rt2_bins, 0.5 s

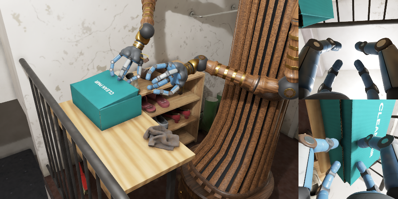R 565 -349 138, 61 7 -79, 63 -64 44, 69, tips 0 -45 178, 44 -1 178, -1 44 179, -44 1 179. L 535 -74 214, 99 3 -14, -11 74 -67, 50, tips 0 35 179, 35 0 179, 0 -35 179, -35 0 178. Base. Camera 1120 840 777, -45 -73 -51, -85 52 1

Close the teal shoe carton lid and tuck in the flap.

0 126 128 110 128 128 128 166 128 128 128 128 128 128 128 129 127 127 128 128 128 128 128 128 128 128 190 128 128 128 128 128 128 128 128 128 128 128 128 128 128 128
